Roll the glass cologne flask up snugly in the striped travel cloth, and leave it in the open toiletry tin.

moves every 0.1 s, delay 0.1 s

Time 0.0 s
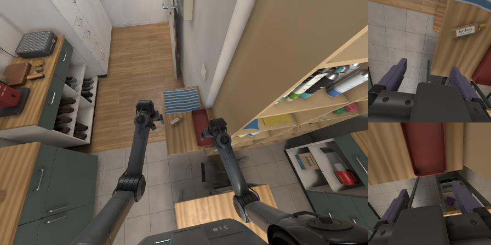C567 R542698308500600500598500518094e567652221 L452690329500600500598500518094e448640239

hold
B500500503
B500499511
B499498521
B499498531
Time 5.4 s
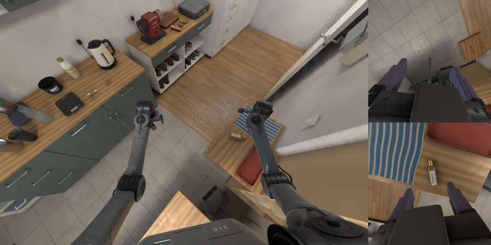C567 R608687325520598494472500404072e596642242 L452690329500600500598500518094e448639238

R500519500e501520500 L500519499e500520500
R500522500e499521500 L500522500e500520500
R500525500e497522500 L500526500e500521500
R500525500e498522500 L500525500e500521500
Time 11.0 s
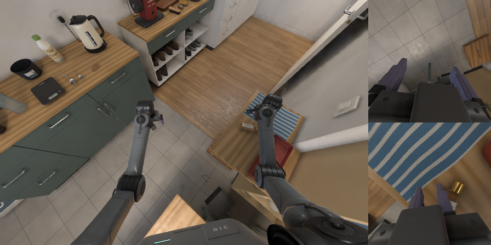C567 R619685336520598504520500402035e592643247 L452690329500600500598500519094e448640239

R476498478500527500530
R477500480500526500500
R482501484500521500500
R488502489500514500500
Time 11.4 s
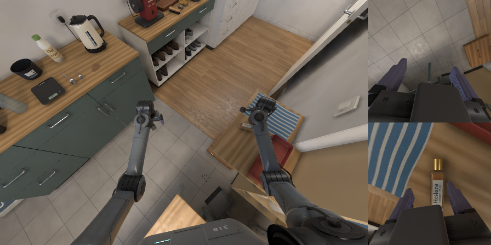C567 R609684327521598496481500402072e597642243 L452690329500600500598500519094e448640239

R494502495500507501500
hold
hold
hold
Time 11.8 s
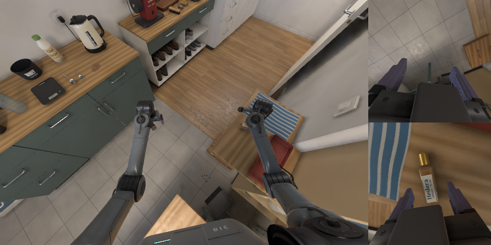C567 R606684325519598494471500404072e598642242 L452690329500600500598500519094e448640239

R500508500
R500516501500500500490
R500520500
R500518500500499500460
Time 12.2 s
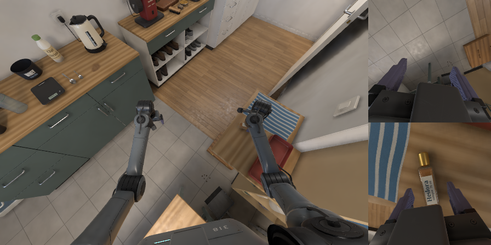C567 R606689325519598494472500404072e594644242 L452690329500600500598500519094e448640239

R500513500500499499460
R500508500500500499469
R500504501
hold
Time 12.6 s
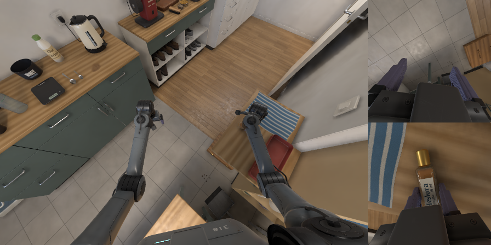C567 R606694325520598494472500404039e593644242 L452690329500600500598500519094e448640238

hold
hold
R501490500
R503479502500498500500
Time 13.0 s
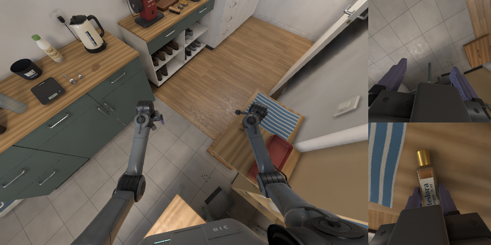C567 R606692325520598494472500404038e594644242 L452690329500600500598500518094e448640239

R511478509500490500500
R518484516500481500500
R523492522500474500500
R527499525500470500500
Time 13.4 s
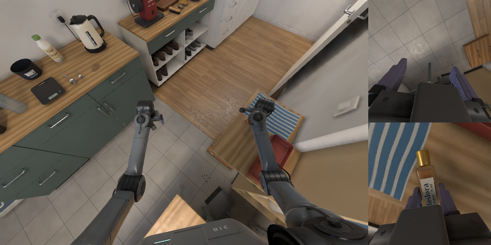C567 R614685332521598499498500400038e594643245 L452690329500600500598500518094e448640239

R529502526500468500500
R529501526500468500500
R529501526501468500500
R529502526501468500500
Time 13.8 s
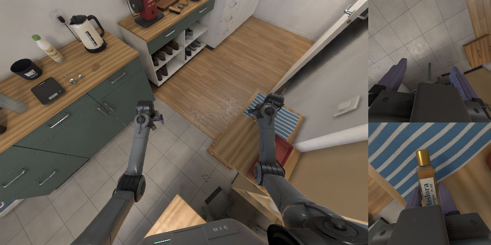C567 R628687345517598510551500414038e589641253 L452690329500600500598500519094e448640238

R528502525500470499500
R528502526500475499500
R530503527501485500500
R530504527
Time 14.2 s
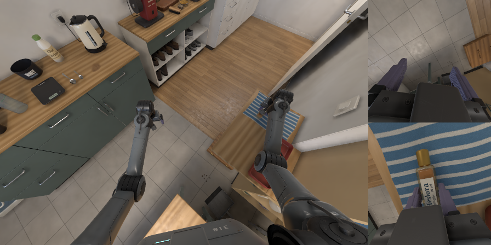C567 R639688355514598515574500433038e592633265 L452690329500600500598500519094e448640238

R525503522
R519502516
R510501508
hold
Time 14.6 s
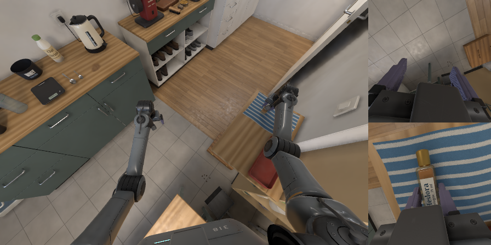C567 R647689362513598515574500433038e597623274 L452690329500600500598500519094e448640238

hold
R499504501
R498508503
R497510503
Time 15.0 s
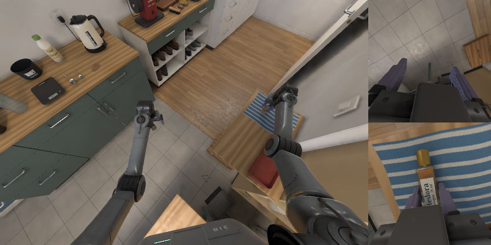C567 R646692363514598515574500433038e597622275 L452690329500600500598500519094e448640239

R497509503500500500524
R498505502
R499502501
hold
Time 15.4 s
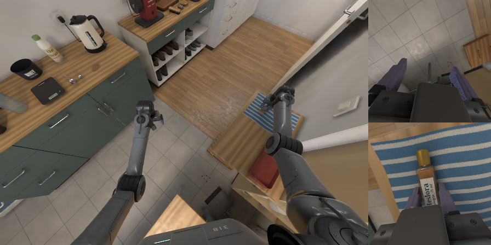C567 R645694364514598515574500433047e597621276 L452690329500600500598500518094e448640238

hold
hold
hold
hold
R500492499
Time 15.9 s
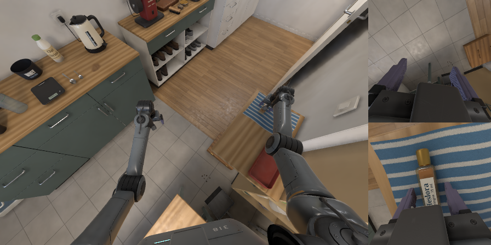C567 R645694364514598515574500433062e597621276 L452690329500600500598500519094e448640239

R500482500
R499476501
R497476503500500500462
R491485509501500499500
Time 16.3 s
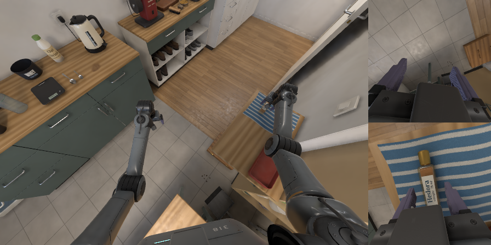C567 R645686364514598515574500433062e597623275 L452690329500600500598500519094e448640239

R485495515502500498500
R478500521502500498500
R476500524503500497500
R481500520
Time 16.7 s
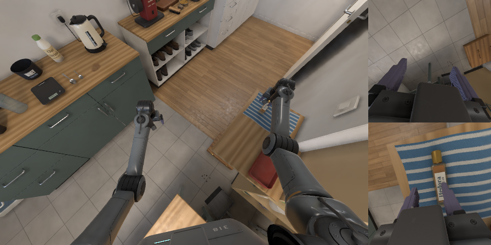C567 R637683371516597518574500433036e593621279 L452690329500600500598500519094e448640239

R486501513502500499500
R493500507
hold
hold
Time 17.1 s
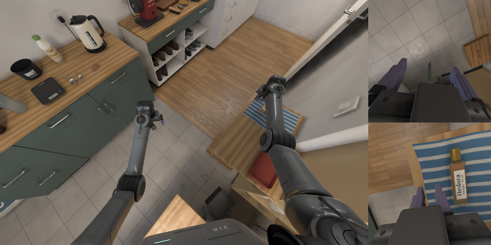C567 R632683376518596520574500433024e591619281 L452690329500600500598500519094e448640239

hold
R501508499
R501517498
R501521499
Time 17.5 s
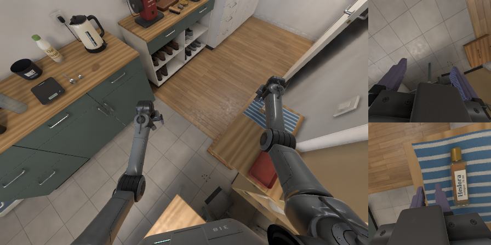C567 R633687376518596520574500433024e591619281 L452690329500600500598500519094e448640239

R501521500
R500517501
R500513500
R500509500
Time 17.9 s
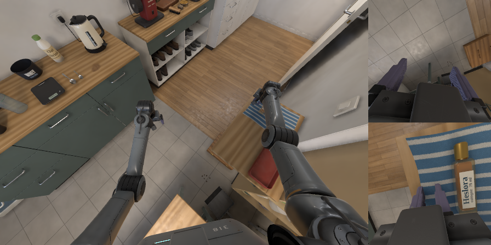C567 R633695376518596520574500433024e592615284 L452690329500600500598500518094e448640239

R500506500
hold
R500503499500500500497
R500503499500500500490
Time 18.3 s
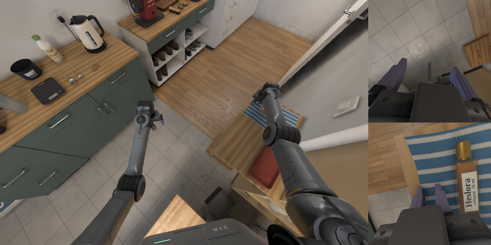C567 R633696376518596521574500433024e592613285 L452690329500600500598500519094e448640238

hold
R499503498
hold
R499503498
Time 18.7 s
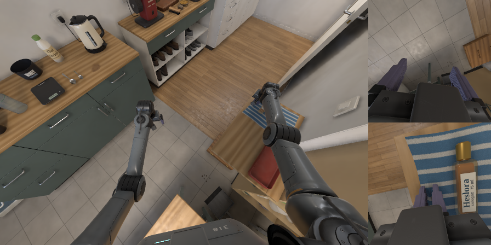C567 R633696376518596521574501433015e592614284 L452690329500600500598500519094e448640238

hold
R499503498499499500493
hold
hold
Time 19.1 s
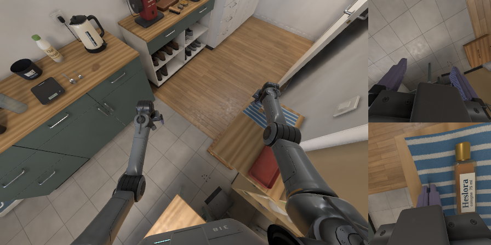C567 R633696376518596521575500433005e592613285 L452690329500600500598500519094e448640238

hold
R499503498500500500495
hold
hold
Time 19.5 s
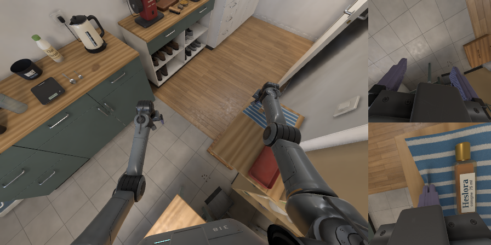C567 R633696376518596521575500433002e592614285 L452690329500600500598500519094e448640238

hold
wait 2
R503493495
R508483490
R514479486
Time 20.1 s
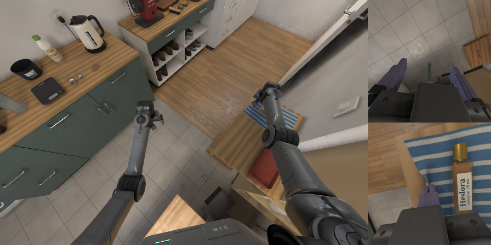C567 R635692374518596521575500433002e592619281 L452690329500600500598500519094e448640239

R518480484
R521485481
R524491478
R525496477
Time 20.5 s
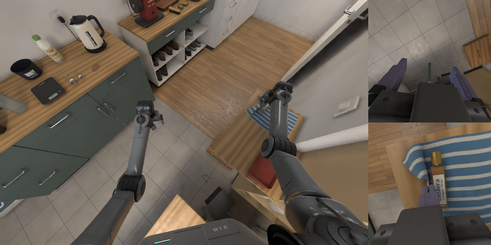C567 R644686366518596521575500434002e595626273 L452690329500600500598500518094e448640239

R526499477
R526500477
R526500477
R525501477
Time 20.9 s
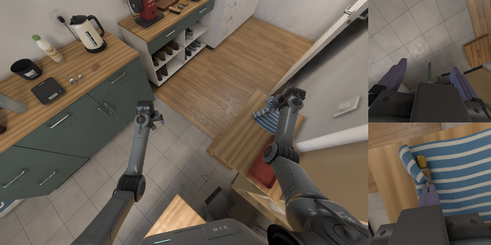C567 R655685356518596521575500434002e599629267 L452690329500600500598500519094e448640239

R524502478
R524503479
R523505480
R518508483
